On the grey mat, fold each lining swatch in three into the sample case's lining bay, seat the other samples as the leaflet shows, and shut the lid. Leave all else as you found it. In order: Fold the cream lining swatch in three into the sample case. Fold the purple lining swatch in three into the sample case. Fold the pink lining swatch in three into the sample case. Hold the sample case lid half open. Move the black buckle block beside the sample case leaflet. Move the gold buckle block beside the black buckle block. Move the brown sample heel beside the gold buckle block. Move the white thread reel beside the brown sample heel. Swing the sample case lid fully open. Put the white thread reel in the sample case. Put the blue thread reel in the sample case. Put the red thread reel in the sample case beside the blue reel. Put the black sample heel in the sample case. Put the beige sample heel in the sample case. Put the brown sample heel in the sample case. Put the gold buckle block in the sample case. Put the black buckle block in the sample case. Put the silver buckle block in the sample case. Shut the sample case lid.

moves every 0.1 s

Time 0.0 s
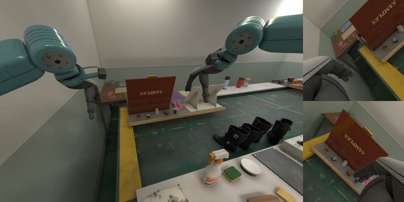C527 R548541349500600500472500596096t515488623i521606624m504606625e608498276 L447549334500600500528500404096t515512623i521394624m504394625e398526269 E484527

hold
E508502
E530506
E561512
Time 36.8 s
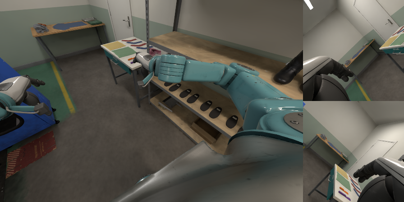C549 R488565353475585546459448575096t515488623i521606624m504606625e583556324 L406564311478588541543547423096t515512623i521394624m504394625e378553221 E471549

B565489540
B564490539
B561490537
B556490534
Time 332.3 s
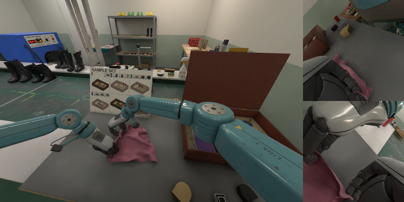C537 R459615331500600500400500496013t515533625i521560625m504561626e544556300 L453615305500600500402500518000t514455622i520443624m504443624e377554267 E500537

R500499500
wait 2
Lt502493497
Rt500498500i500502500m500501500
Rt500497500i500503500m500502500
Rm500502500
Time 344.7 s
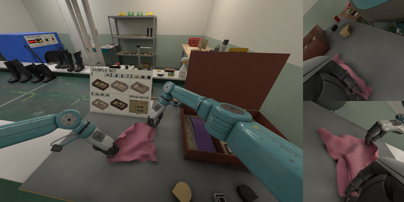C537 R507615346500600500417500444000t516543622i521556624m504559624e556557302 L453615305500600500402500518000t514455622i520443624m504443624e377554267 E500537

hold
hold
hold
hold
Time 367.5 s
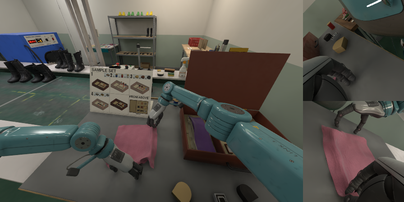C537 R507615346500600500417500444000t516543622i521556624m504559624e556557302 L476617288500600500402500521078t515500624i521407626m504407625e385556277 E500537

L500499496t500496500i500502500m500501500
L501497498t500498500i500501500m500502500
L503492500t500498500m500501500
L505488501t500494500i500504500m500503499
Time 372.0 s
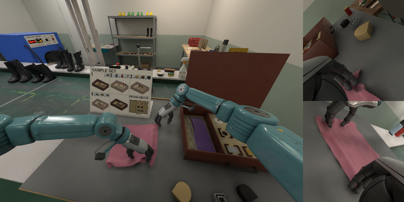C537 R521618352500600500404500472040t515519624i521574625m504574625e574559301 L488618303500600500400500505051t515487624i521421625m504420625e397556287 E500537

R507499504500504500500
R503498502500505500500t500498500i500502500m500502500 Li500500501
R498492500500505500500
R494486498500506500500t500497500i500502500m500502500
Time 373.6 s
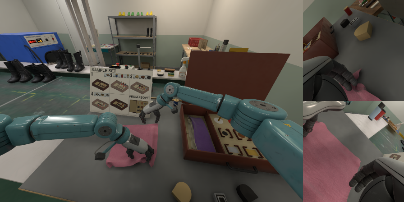C537 R498608346500600500400500502049t515515624i521579625m504579625e575554301 L488617303500600500400500505051t515487624i521420625m504420625e397556287 E500537

R489500497500502500500
R496500499
hold
Li500500501
hold
R499503500
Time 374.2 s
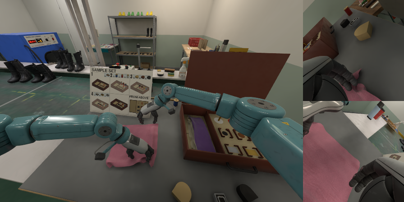C537 R497608346500600500400500504049t515514624i521579625m504579625e574552302 L488617303500600500400500505051t515487624i521421626m504420625e397556287 E500537

R498507500500501500500
R497510500 Li501500500
R496512499500501500500
R496512499500501500500 Li500499499
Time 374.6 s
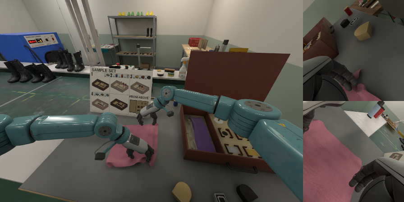C537 R495612346500600500400500505049t515514624i521579625m504579625e573554302 L488617303500600500400500505051t515487624i522421626m504420625e397556287 E500537

R496512499500501500500
R496510499501501500500
R497508500501501500500
R498505500500501500500
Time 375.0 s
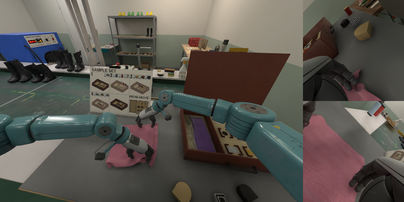C537 R494616345500600500400500506049t515514624i521579625m504579625e572557301 L488618303500600500400500505051t515487624i521420625m504420625e397556287 E500537

hold
hold
hold
L500501500
R501502500 L500502500i500501500
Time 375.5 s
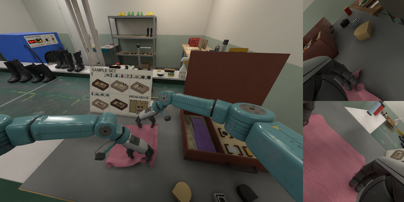C537 R494617345500600500400500507049t515514624i521579625m504579625e571557301 L488618303500600500400500505051t515487624i521420625m504420625e397556287 E500537

R500504500 L500502500
R500505500 L500502500
R500504500 L499503500
R500503501
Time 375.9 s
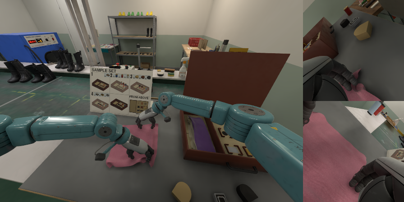C537 R494618345500600500400500507049t515514624i521579625m504579625e571558301 L488618303500600500400500505051t515487624i521421625m504420625e397556287 E500537

R500504501 Li499500501
Ri500501500 L500503501
R501504500m500501500
hold
Rt500503500i500499500m500499500 Lt500499500i500501500
Rt500508500i500495500m500497500 Lt500493499i500505499m500502499
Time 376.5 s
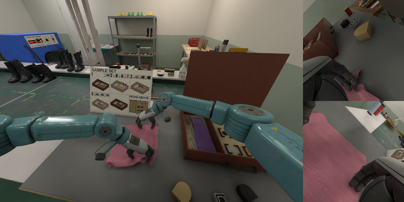C537 R494618346500600500400500507049t515514624i521579625m504579625e571558301 L488618303500600500400500505050t515486624i521421626m504421625e397556288 E500537

Rt501513498i500491499m500496499 Lt501488499i500508499m500504499
Rt501516498i500490499m500495499 Lt501485498i500511498m500505499
Rt501515498i500491499m500495500 L498503500t501488498i499511498m500505499
Rt500510499i500491499m500495500 Lt500491499i499511499m500505500
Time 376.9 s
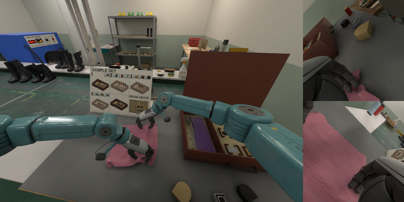C537 R493618345499600500400499507031t516528623i521573625m504574624e571558301 L488618303500600500400500505030t516472623i521427624m504426624e397557287 E500537

R501504500t500507499i500491499m500495500 Lt500494499i499510499m500505500
Rt500506499i500491499m500495500 L499503500t500495499i500509499m500505500
Ri500491499m500495500 Li500509499m500505500
R502505500t500500501i500493499 Lt500500501i500506499m500503500
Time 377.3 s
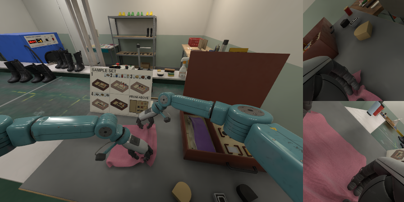C537 R493618345499600500400499507018t516535622i521569625m504568624e571558301 L488618303500600500400500505018t516466622i521433624m504432624e397557288 E500537

Rt500502500i499492499m500496500 L498504501t500498500i500507499m500503500
Rt500501500
Rt500505498i500490498m500496499 L498504500t500495499i499508499m501504500
Rt500505499i500489498 Lt500495499i499509499
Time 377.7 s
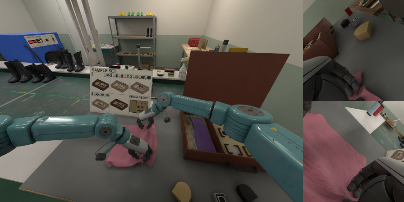C537 R493618345499600500400499507014t516537622i521567625m504564624e571559301 L488618303501600500400501505014t516464622i521435625m504435624e397557288 E500537

Rt500505499m500497500 Li499509498m500504499
R503505501m500498500 Lt500495499i500510498m500504499
Rt500503500i500491498m500498500 Lm500504499
Rm500498500 Li500509498
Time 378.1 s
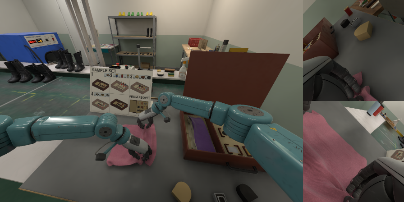C537 R493618345499600500400499507006t516541621i521563625m504561624e571559301 L489618303501600500400501505006t517460621i521439625m504438624e397557288 E500537

Rt500503500i499491498m500497500 Lt500496499i499508498m500503500
Rt500503499i499491498 Li499508498
Rt500504499i499490498m500497500 Lt500496499m500502500
R503506501m500497499 L498503501i500508498m500502500
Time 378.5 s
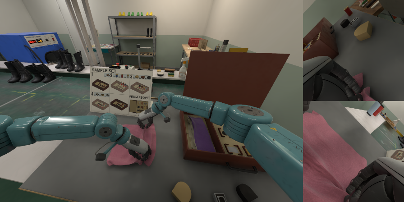C537 R493618346499600500400499507003t516542621i521561625m504559624e571559301 L488618303501600500400501505001t516458621i521441625m504441624e397557288 E500537

Rt500505499i500490497 L498504501m500502500
Rm500497499 Lt500496499
R504505501t500505498i500489496 Li500508497m500502499
Rt500505498i499489497
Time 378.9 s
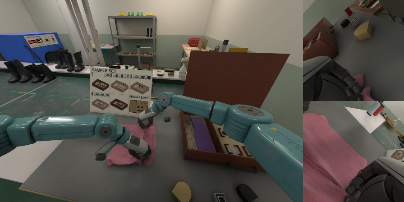C537 R493618346499600500400499507001t516543622i521559625m504558624e571559301 L488618303500600500400500505000t517457621i521442625m504443624e397557288 E500537

Lm500502500
R502505500
Rm501497499
Rt500506498 L498503500m500502499
Lt500495498i499508497
hold
Lt500495499
hold
R502504501 L498502500
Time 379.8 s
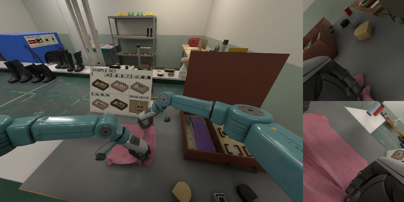C537 R493618345499600500400499507000t516543622i521558625m505557624e571558301 L488618303500600500400500505000t516457622i521442625m504445623e397557288 E500537

R502501501 L498499500i499509497
R502498501 L499496500t500495498m500501500
R502494500i500491497 L500492500
R501489500 L500489500i500509497
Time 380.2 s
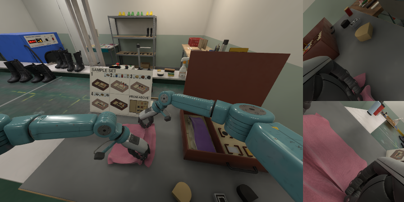C537 R494616345500600500400500507000t516542622i521557625m505557624e571558301 L488616302500600500400500505000t516457622i521443625m504446623e396556287 E500537

R500486500500501500500 L500486500501501500500
R500485500500502500500m500497499 L501485500500502500500
R501484501500502500500 L501484500500503500500i499509497
R502483501500502499500 L501484501500503500500
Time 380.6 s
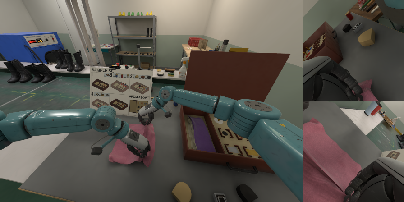C537 R494609346500600500400500509000t516542622i521557625m505556624e573554302 L488609303500600500400500508000t516458622i521444625m504446623e396553288 E500537

R503484501500502499500 L501483500500502500500m500501500
R503485501500502500500 L501485500500502500500t501493498
R502487501499502500500 L501487500
R502491501 L501491500
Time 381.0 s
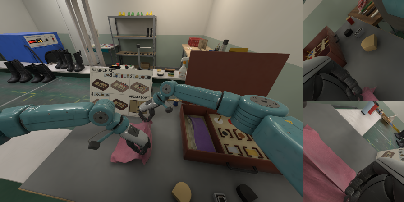C537 R495603346501600500401501512000t516542622i521557625m505556624e574550302 L488603303500600501401500511000t516457622i521444625m504447623e396550288 E500537

Li500509497
Rt500507497 Lt501493497
R500500500 Li499510497
Lm500501500
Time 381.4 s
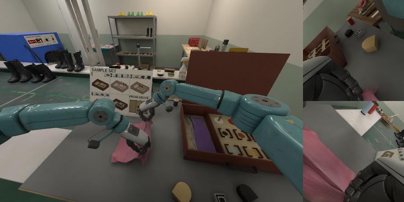C537 R495603346501600499401501512000t516542622i521557625m505556624e575550302 L489602303500600500401500511000t516458622i521444625m504447623e396549288 E500537

hold
Lt501491497
hold
Rt500508498
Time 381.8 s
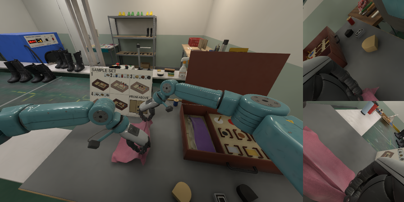C537 R495603346501600500401501512000t516542622i521557625m505556624e575550302 L489602303500600500401500511000t516458623i521444625m504448623e396549288 E500537

Li500510496
hold
Ri499491497m500497499
hold
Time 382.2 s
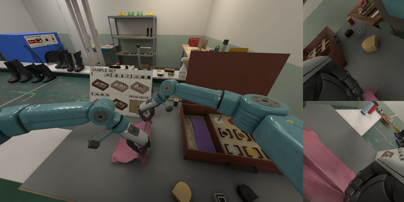C537 R495603346501600499401501512000t516542623i521556625m505556624e575550302 L489602303500600500401500511000t516458623i522445625m504448623e396549288 E500537

hold
Rt501509497
Rm500497499
hold
Ri499491497m500496499
hold
R500496501i499490497 L500496500
R500492501t501510496e501492500 L500492501500501500500
R500488501i500490496 L500489501
